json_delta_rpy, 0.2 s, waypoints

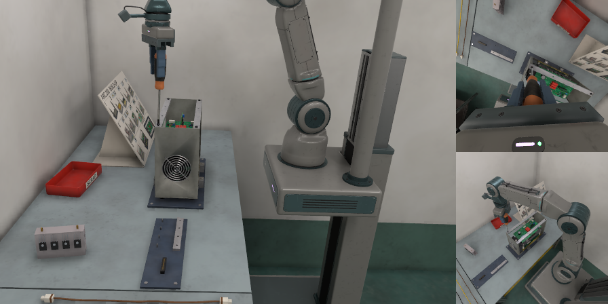R 522 109 406, 0 0 -100, 49 -87 0, 33. Base. Camera 388 1250 639, -6 -92 -38, -100 4 6

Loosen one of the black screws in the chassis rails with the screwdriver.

{"arm": {"position": {"x": -1.1, "y": 0.7, "z": 0.0}, "rotation": {"roll": 0.0, "pitch": 0.0, "yaw": 26.6}, "grip": 0.00}}
